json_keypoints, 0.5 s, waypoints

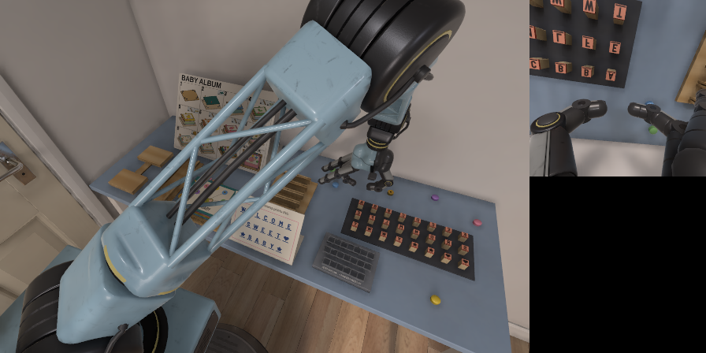R 701 -350 857, -1 4 -100, -2 100 4, 31, tips 0 -29 158, 30 124 157, 0 26 160, -30 124 157. Base. Camera 51 -281 1540, 63 26 -73, 34 -94 -4
{"arm": {"points": [702.8, -354.0, 977.2, 701.6, -375.1, 856.3, 700.7, -324.0, 858.2], "thumb": [0.0, -28.6, 158.0], "index": [30.3, 124.2, 157.2], "middle": [0.0, 25.8, 160.1], "ring": [-30.3, 124.4, 157.3]}, "base": [0.0, 0.0, 0.000]}

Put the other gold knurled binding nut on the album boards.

{"arm": {"points": [745.9, -459.1, 963.6, 744.7, -480.7, 842.9, 745.1, -430.1, 844.4], "thumb": [0.0, -27.7, 157.3], "index": [30.3, 124.3, 157.1], "middle": [0.0, 25.9, 160.0], "ring": [-30.3, 123.9, 157.9]}, "base": [-0.2, 0.0, 0.000]}
